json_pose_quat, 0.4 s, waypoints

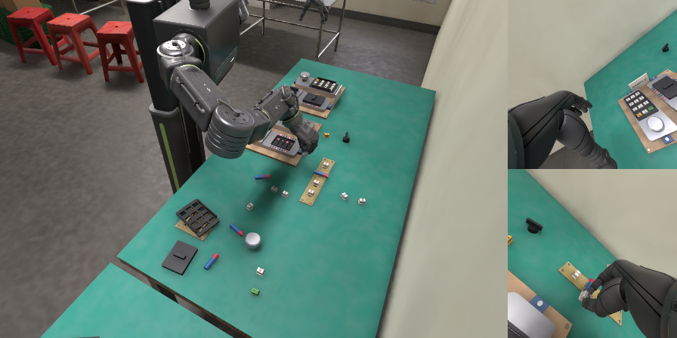R 452 -132 75, 2 1 -100, 99 -14 2, 1, tips 13 30 104, 14 49 105, 5 38 53, -9 35 47, -18 35 43. L 328 464 264, 0 0 -100, -100 0 0, 81, tips 13 10 103, 18 -89 104, 3 -90 105, -11 -90 102, -24 -88 86. Base. Camera 524 -903 763, -22 66 -72, 95 32 0
{"right": {"position": [0.452, -0.132, 0.075], "rotation": [0.003, 0.756, 0.654, 0.011], "gripper": 0.001, "thumb": [0.013, 0.030, 0.104], "index": [0.014, 0.049, 0.105], "middle": [0.005, 0.038, 0.053], "ring": [-0.009, 0.035, 0.047], "little": [-0.018, 0.035, 0.043]}, "left": {"position": [0.328, 0.464, 0.264], "rotation": [0.001, 0.707, -0.707, -0.001], "gripper": 0.081, "thumb": [0.013, 0.010, 0.103], "index": [0.018, -0.089, 0.104], "middle": [0.003, -0.090, 0.105], "ring": [-0.011, -0.090, 0.102], "little": [-0.024, -0.088, 0.086]}, "base": [0.000, 0.000, 0.000]}

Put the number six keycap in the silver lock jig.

{"right": {"position": [0.400, -0.008, 0.081], "rotation": [0.010, 0.765, 0.644, 0.008], "gripper": 0.000, "thumb": [0.014, 0.041, 0.101], "index": [0.015, 0.039, 0.102]}, "left": {"position": [0.328, 0.465, 0.264], "rotation": [0.001, 0.707, -0.707, 0.000]}}
